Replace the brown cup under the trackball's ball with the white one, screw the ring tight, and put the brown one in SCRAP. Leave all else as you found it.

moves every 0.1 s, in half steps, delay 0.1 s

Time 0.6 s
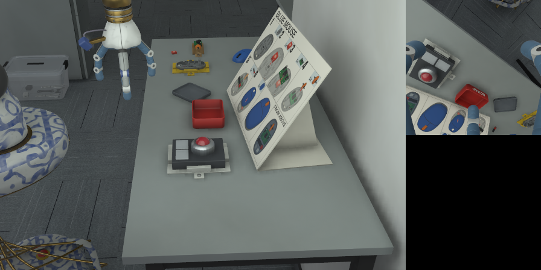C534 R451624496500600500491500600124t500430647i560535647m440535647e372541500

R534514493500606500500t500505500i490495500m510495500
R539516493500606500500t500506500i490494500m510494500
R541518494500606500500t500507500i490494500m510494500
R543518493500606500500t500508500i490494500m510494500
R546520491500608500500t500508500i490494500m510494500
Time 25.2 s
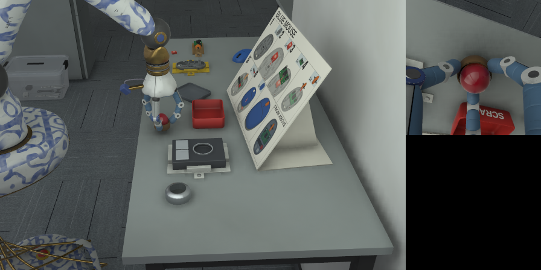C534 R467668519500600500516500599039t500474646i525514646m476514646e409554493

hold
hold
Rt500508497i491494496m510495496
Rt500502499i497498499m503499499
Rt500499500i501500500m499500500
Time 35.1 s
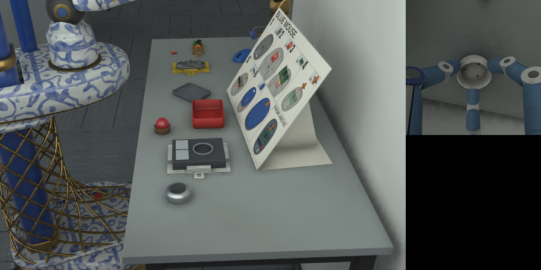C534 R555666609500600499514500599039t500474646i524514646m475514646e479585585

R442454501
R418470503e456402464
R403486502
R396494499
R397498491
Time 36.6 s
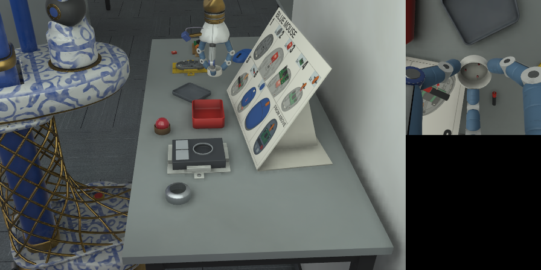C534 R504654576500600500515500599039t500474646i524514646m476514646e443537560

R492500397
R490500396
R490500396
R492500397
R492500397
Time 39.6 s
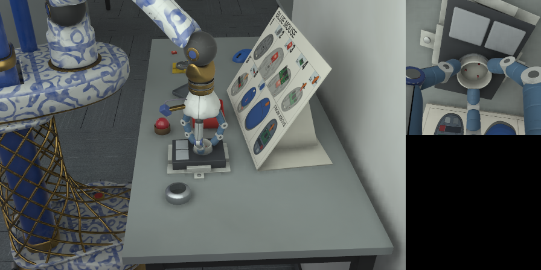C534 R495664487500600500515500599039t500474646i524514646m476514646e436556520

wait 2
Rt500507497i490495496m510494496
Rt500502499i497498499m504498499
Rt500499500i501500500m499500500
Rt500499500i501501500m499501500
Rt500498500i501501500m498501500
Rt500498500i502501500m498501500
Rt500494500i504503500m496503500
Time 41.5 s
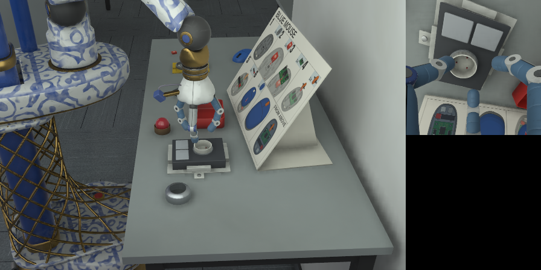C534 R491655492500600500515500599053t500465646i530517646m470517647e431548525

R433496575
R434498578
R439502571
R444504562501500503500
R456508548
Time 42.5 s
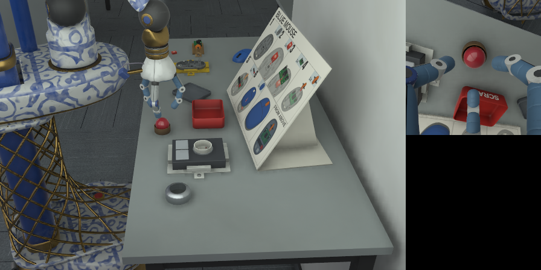C534 R467655519500600500515500599053t500465646i530517646m470517647e419531542

R500502500
R499516502
R499532504
R499542504
R497546501
R500538500
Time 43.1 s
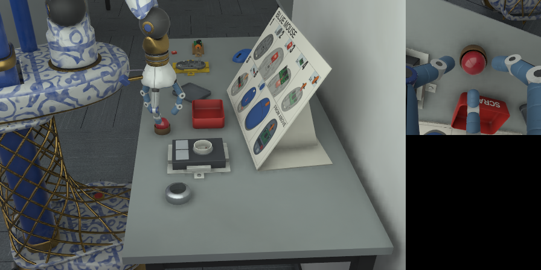C534 R467661520500600500515500599053t500465646i530517646m470517647e422534539

R500524500
R500510500
hold
R500500500
hold
Rt500502500i498499500m502499500
Rt500504500i496498500m504498500
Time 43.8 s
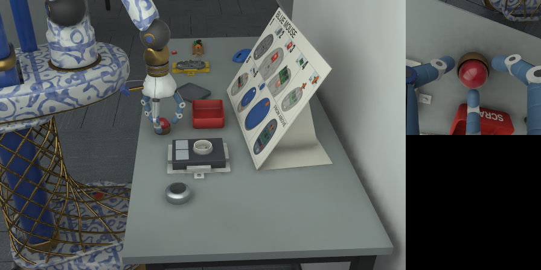C534 R467668520500600500515500599053t500465646i530517646m470517647e425537537

hold
Rt500504500i496498500m504498500
Rt500504500i496498500m504498500
Rt500504500i496498500m504498500
Rt500504500i496498500m504498500
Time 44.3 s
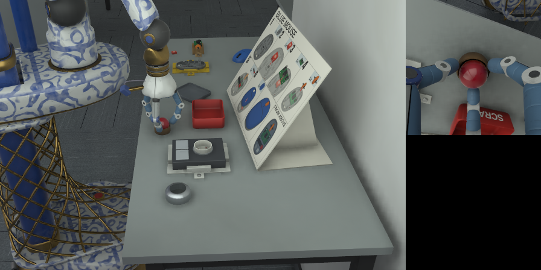C534 R467667520500600500515500599042t500471646i525515646m475515646e425536537

Rt500504500i496498500m504497500
Rt500504500i496498500m504497500
Rt500501500i498499499m502499499
Rt500504498i493496497m507496497
Rt500509496i488493494m512493494
R500496500t500510496i487492494m514492494
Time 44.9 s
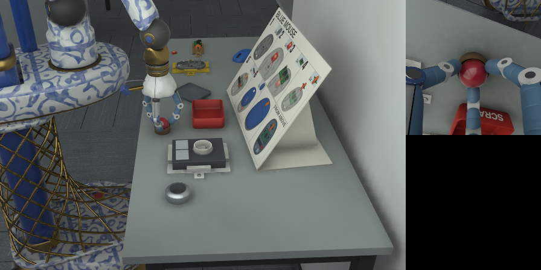C534 R467667520500600500515500599034t500474646i521513646m478513647e425536537

R500482500
R500464500
R505446493
R515438484m512493494
R530448466
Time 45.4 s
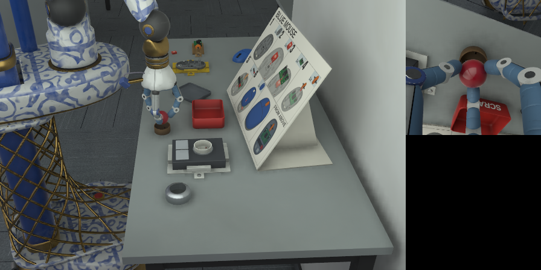C534 R467660519500600500515500599032t500475646i521512646m479512646e421533540

R548462447e503514475
R562480432
R568494421
R572502418
R571504420
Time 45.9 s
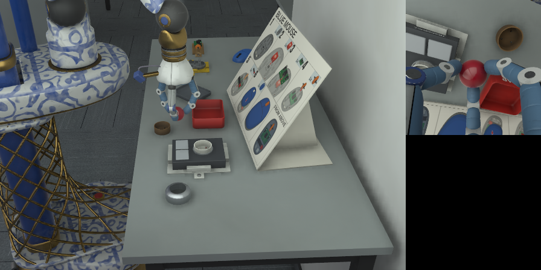C534 R479651506500600500515500599032t500475646i521512646m480512646e424538533

R560512433
R546524447499500497500
R527536468
R511542487
R505534498
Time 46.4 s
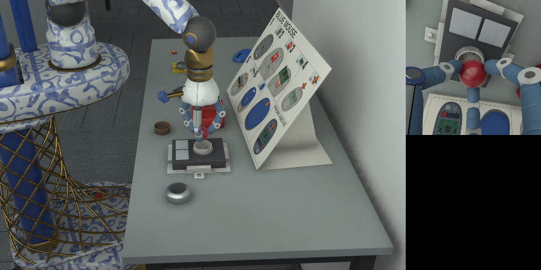C534 R495657488499600501515499599032t500475646i521512646m480512646e434552522

R502524501
R500512500
hold
hold
Rt500507497i491495496m509495496
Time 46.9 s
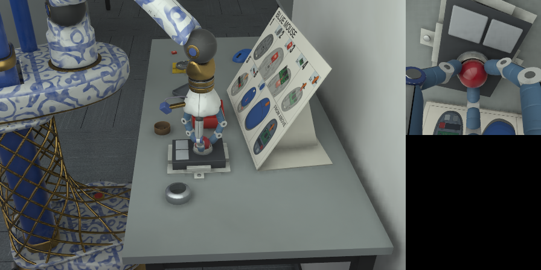C534 R495662488500600500515500599032t500475646i521512646m479512646e435555521

Rt500503499i497498499m503498499
Rt500499500i501500500m499500500
Rt500499500i501501500m499501500
Rt500498500i502501500m499501500
Rt500498500i502501500m498501500
Rt500494500i505503500m495503500
Rt500489500i510506500m490506500
Rt500485500i513508500m486508500
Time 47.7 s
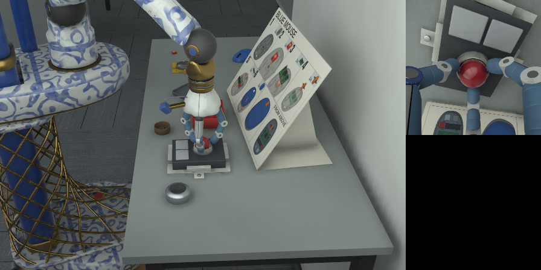C534 R495662488500600500515500599039t500472646i524513646m477513646e435555521

hold
hold
Ri503502500
hold
R498498499
R498494499
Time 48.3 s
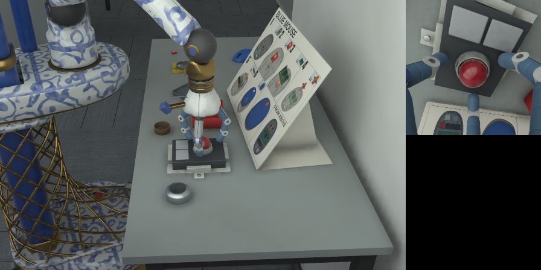C534 R495662488500600500515500599071t500456646i537522646m463522646e435555521

R499476497500496500500
R497462490500492500500
R488462470500486500500
R481474450500478500500
R475486431500476500500
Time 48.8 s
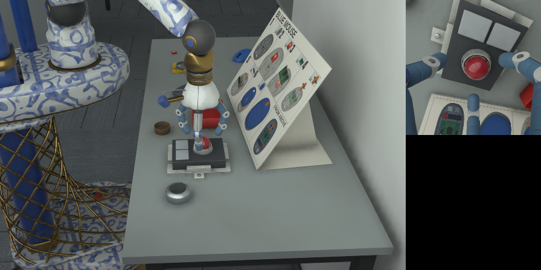C534 R494656484500600500509500600071t500456646i538522646m462522646e433553521

R469494418500476500500
R468498411500476500500
R468500411498476499500
R470504420498476499500
R471508429498476499500
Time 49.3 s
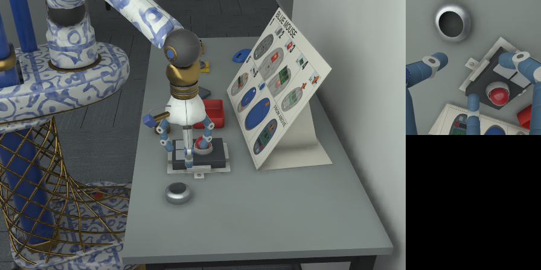C534 R486654463500600500486500599071t500456646i538522646m462522646e428561512

R481514448498480499500
R489516468498484499500
R495510485498490499500
hold
R502500501500500500500
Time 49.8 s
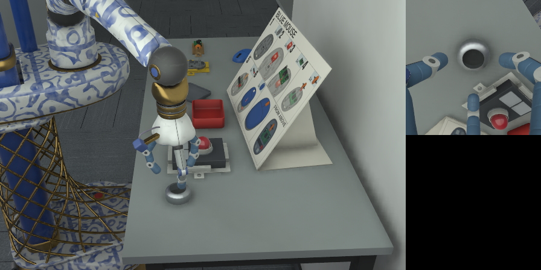C534 R481657451500600500469500595071t500456646i538522646m462522646e427570506

hold
hold
R501518503500504500500
R502538505500506500500
R502552505500506500500
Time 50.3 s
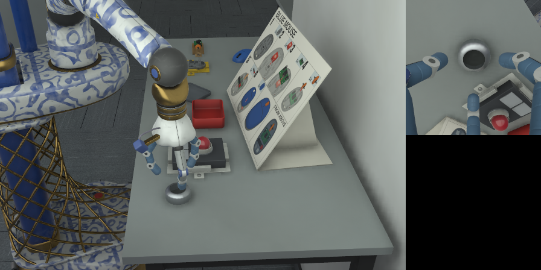C534 R482657450500600500469500595071t500456646i538522646m462522646e427571506

R501554503
R500544500500502500500
R498528499
R497514501
R500504500
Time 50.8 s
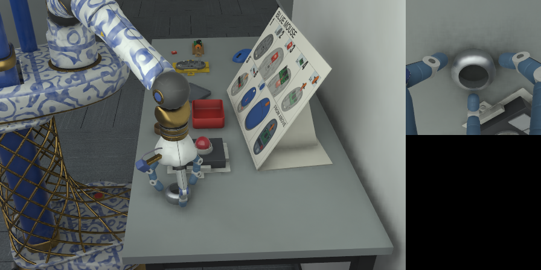C534 R482670451500600500473500596071t500456646i538522646m462522646e429576504

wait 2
Rt500502500i498499500m502499500
Rt500505500i496498500m504498500
hold
Rt500504500i496498500m504497500
Rt500504500i496497500m504497500
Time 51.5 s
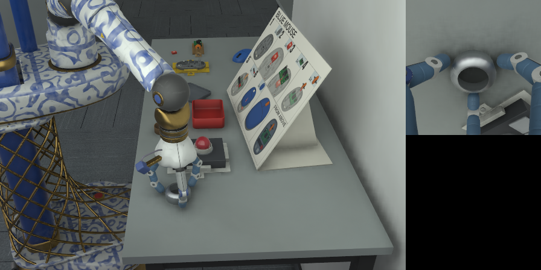C534 R482671451500600500473500596066t500459646i536521646m464521646e429576504

Rt500504500m504497500
Rt500504500i496498500m504498500
Rt500504500i496498500m504498500
Rt500499500i501500500m501500500
Rt500512497i485491495m516491495
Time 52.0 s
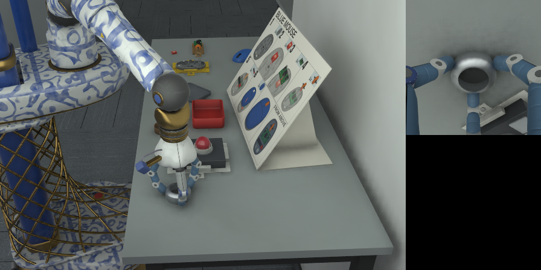C534 R482671451500600500473500596055t500465647i531518647m470517647e429576504

Rt500525490i470482485m531482484
Rt500534484i459477474m540477474
R500496500
R500474500
R499450502500498500500i461477475
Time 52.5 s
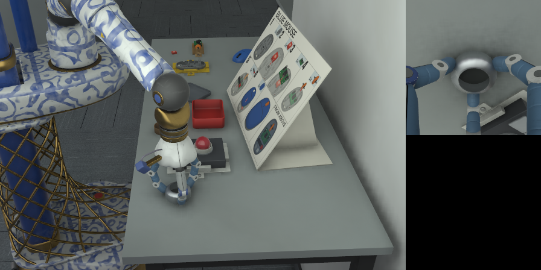C534 R482670451500600500473500596050t500468645i529517646m472516646e429576504

R503432510500494500500
R507426520500490500500
R512436537500486500500
R518452554500486500500e490454522
R527472570499486502500
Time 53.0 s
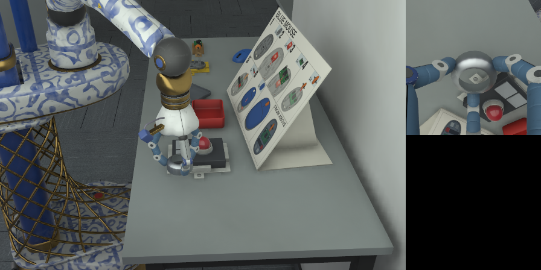C534 R483654455500600500466500594050t500468645i530517646m472516646e427565509

R532488585502486501500
R536498593502486501500
R532502589500488500500
R530510580500486500500
R523520564502486501500
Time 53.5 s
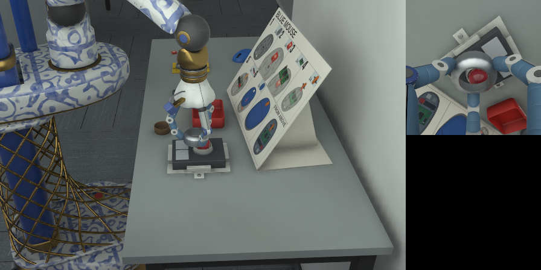C534 R492651480500600499453501588050t500468645i530517646m472516646e428555517

R515530540502490501500
R507532520500494500500
R503520508
hold
hold
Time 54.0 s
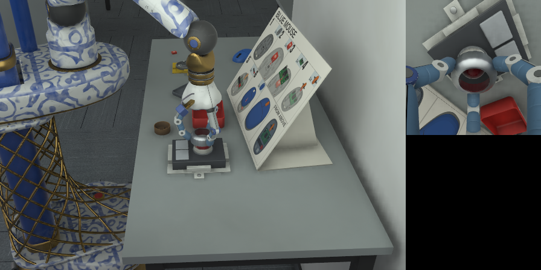C534 R495658488500600500447500585050t500468645i530517646m472516646e431555518

hold
R500500500
R500506500
R501514498
R501520496
R501520498
R500518500
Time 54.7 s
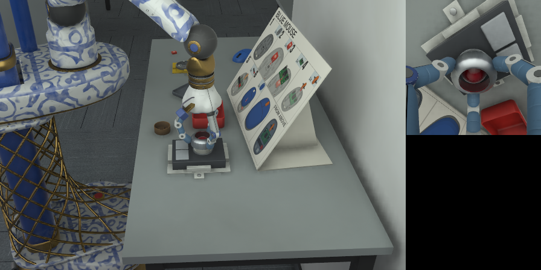C534 R495660487500600500447500585050t500468645i530517646m472516646e432556518

R502516501
R502510501500524500500
R500504500502568501500
R499500502502598501500t500530486i459479475
R499500502500608500500
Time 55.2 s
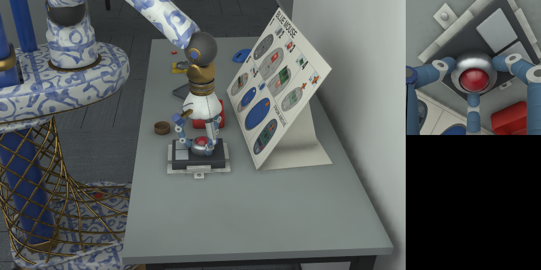C534 R495664487500600500468500595050t500468645i530516646m472517646e434557518

R499502502500610500500
R499502502501610503500
R499502502501610503500
R501502503502610501500
R501502503502608501500
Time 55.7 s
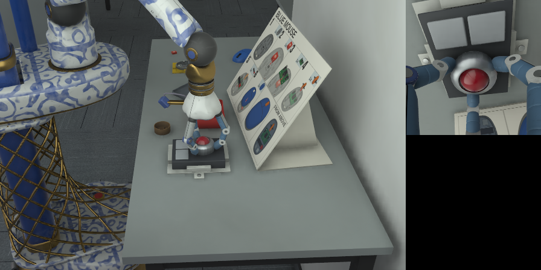C534 R495664487500600500566500575050t500468645i529517646m471516646e440554525

R501502503501608503500e519498518
R499502502501608503500
R499502502502610501500
R501502503502610501500
R501502503504610501500
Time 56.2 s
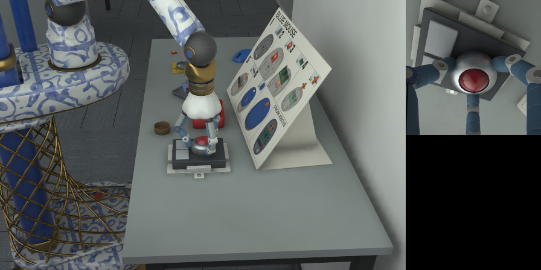C534 R495663487500600499600500493050t500468645i529517646m471516646e445553531

R502502501504610501500
R502502501502608501500m540479475
R502502501502608501500
R500502500502610501500
R500502500502610501500
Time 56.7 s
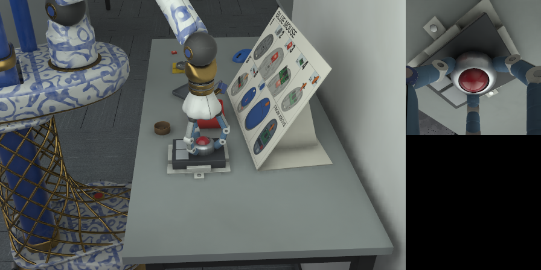C534 R495663487500600500535500406050t500468645i529517646m471516646e451554537

R502502501502608501500
R500502500502608501500
R500502500502608501500
R500502500502610501500
R500504500502610501500
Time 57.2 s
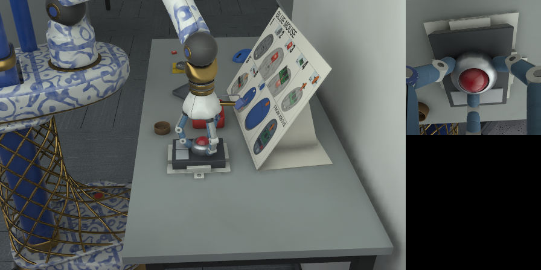C534 R495663487500600500438500422050t500468645i529517646m472516646e457556544

R500504500502608501500
R500504500500610500500
R497504501500610500500
R497504501502610501500
R498504499502584501500
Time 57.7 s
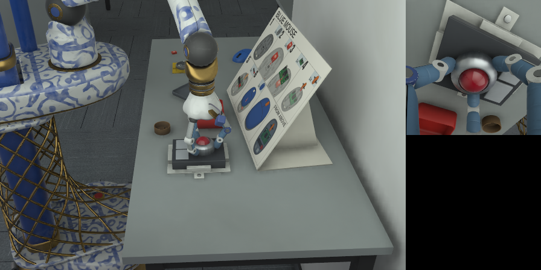C534 R495663487500600500401500514050t500468645i530517646m472516646e463560550

R500502500500540500500
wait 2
Rt500524490i467484483m532483483
Rt500508498i488494497m512494497
Rt500499500i500500501m500500501
R497504501t500499500i501500500m499500500
Rt500499500i501500500m499500500
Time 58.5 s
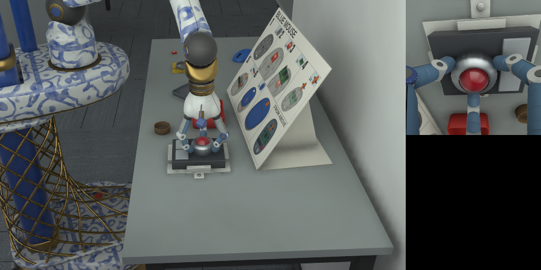C534 R495663487500600500414500551054t500466646i531518646m470517647e465562552

Rt500499500i501501500m499501500
Rt500495500i503503500m495503500
R500500500t500494500i504503500m494504500
Ri505504500m496503500
Rt500498501i506504501
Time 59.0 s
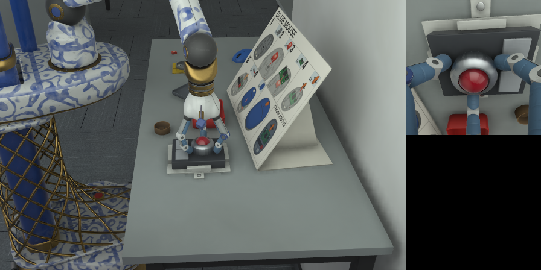C534 R495663488500600500414501550061t500461646i533518646m466519647e465562552

R498500499502494501500i505504501
R498500499500458500500i506504501
R498498499498420499500i506505501
R500496500499402497500i506504501
R500496500501400498500i501501500
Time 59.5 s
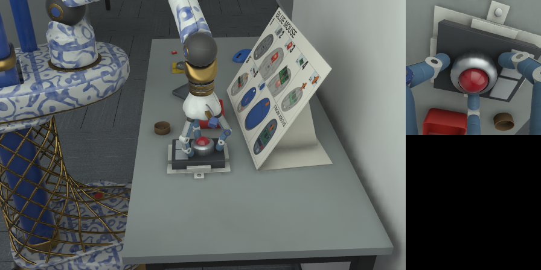C534 R495663487500600500402500522068t500459647i537522647m465521646e463560550

R502496501500400500500i498498500
R502496501498400499500i497498500
R500498500499400497500i497498500
R500498500501400498500
R500500500500400500500
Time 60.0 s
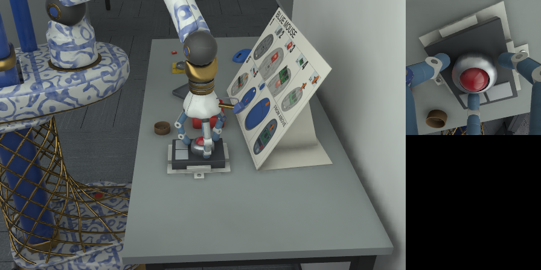C534 R495663488500600500432500426067t500459647i537521647m465521646e458556545

R500500500499400497500
R500498500499400497500
R500498500500400500500
R500500500500400500500e476496474
R501500498501402498500
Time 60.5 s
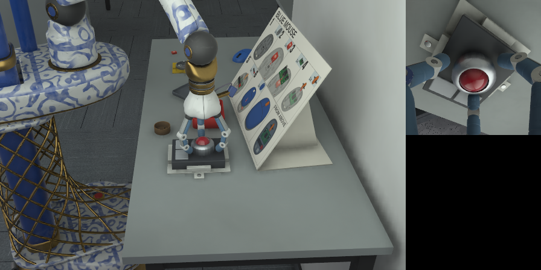C534 R495663488500600500511500401067t500459647i536521647m465521646e453554539

R499498497499400497500
R500498500498400499500
R499500502500402500500
R500500500500400500500
R500500500499400497500
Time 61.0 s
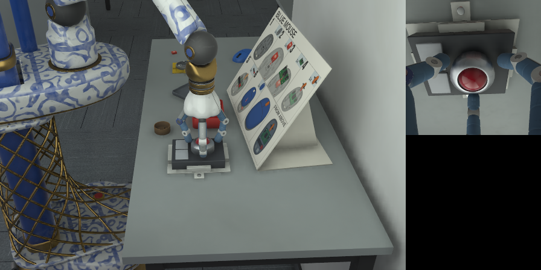C534 R495663487500600500591500459067t500459647i536521647m465521646e447553533

R500500500499400497500
R500500500500400500500
R500500500500408500500
R500500500500444500500
R500498500500480500500
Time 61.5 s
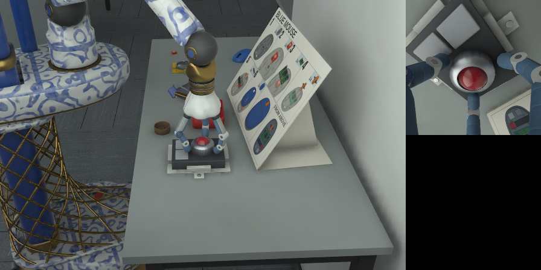C534 R495663487500600500591500541067t500459647i536521647m465521646e442554527

hold
hold
Rt500503500i497498500m502498500
Rt500505500i495497500m504497500
Rt500505500
Rt500505500i495497500m504498500
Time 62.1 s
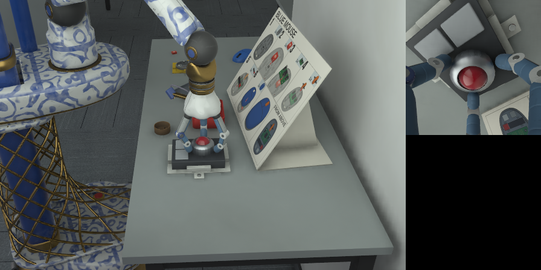C534 R495663487500600500587500549060t500462647i533519647m467519647e442554527

Rt500501500i495497500m504498500
Ri495497500m504498500
Ri500500499m504498500
Rt500514496i484491494m515491495
Rt500528490i469482484m530483485
Rt500536482i459476472m540477473
R499500502500508500500t500535483i460476473
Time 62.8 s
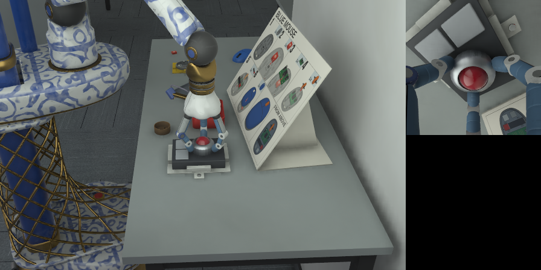C534 R495663487500600500587500549051t500466646i529517646m472516646e442554527

R499500502500546500500m538477474
R499500502500586500500t500533484
R499500502502606501500
R499500502502608501500
R499500502501608503500
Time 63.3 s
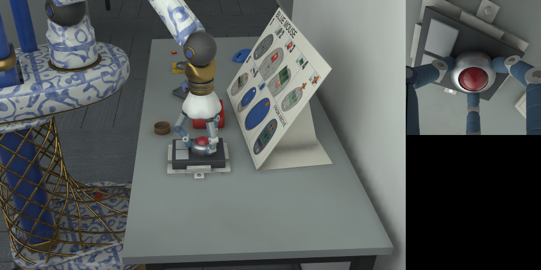C534 R495663487500600500600500496050t500467646i528518646m472516646e444553530

R501500503501608503500
R501500503501608503500
R499500502502610501500
R499500502502608501500e517502517
R499500502501608503500i461474473m539478474
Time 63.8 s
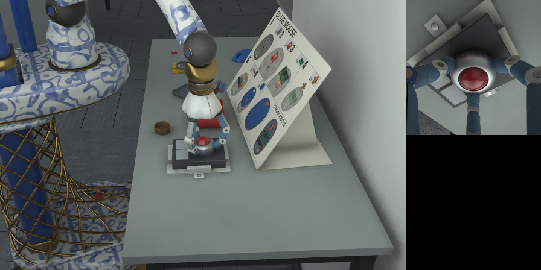C534 R495663487500600500539500408050t500467646i528518646m472516646e451554537

R501500503501608503500
R501500503502608501500
R501500503502608501500
R502500501502610501500
R502500501502608501500
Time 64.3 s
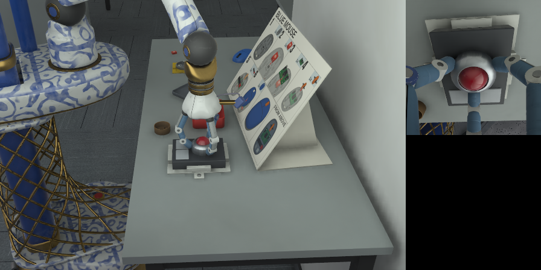C534 R495663487500600500441500419050t500467646i529517646m473517646e456555543

R500500500502604501500
R500500500502586501500
R500500500502566501500
R500500500502548501500
R502500501502536501500i460476474m536476475
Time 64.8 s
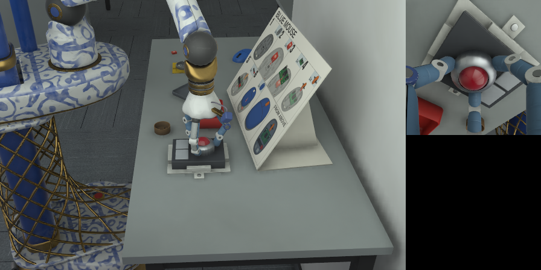C534 R495663487500600499402500482050t500467646i529516646m474518646e461558548

R502500501500528500500
R500500500501526498500
R500500500503524499500
R500500500502522501500
R500500500500516500500i458478474m534474476
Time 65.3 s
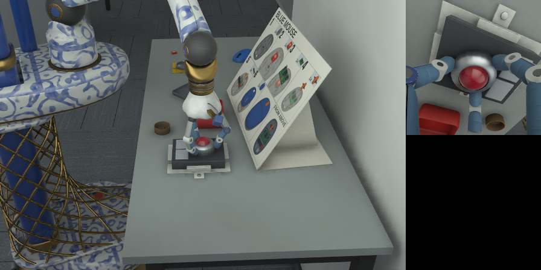C534 R495663488500600500400500510050t500467646i531515646m475518645e463559550

R500500500501512498500
R500500500503510499500
R500500500502510501500i456481474m533471476
R500502500500510500500
R500502500500510500500i455483473m532469475
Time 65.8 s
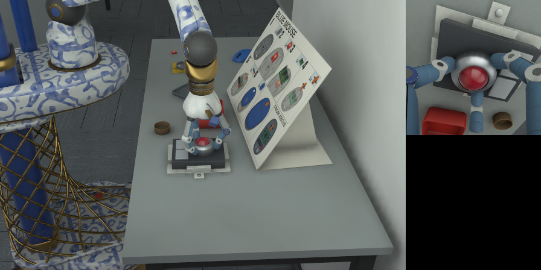C534 R495663487500600500402500521050t500467646i532513646m476521645e463560550

R500500500502510501500
R500500500500498500500i454484473m530467475
hold
Ri454485474m530466475
hold
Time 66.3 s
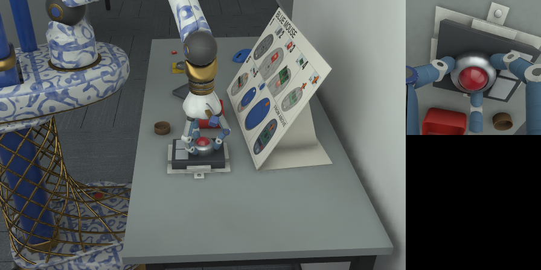C534 R495663487500600499402500520050t500467646i531513646m475520645e463560551

hold
Rt500518494i476490491m519481490
R500496500503502499500t500501500i500499500m501500500
R499472502t500499500i501500500m499500500
R498450506500498500500t500499500i500501500m499500500
R484450520500488500500t500498500i500501500m499500500
R466470538500480500500t500497500i502504500m495501500
